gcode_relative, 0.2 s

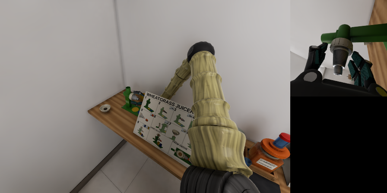R 728 -438 141, 60 75 28, -12 43 -89, 72. Base. Head -39 34. Camera 119 -57 636, 64 -52 -56, -63 -78 0

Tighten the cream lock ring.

G91 G1 X-0.1 Y-0.1 Z-2.5 A-9.3 B-2.7 C0.3 S72.5
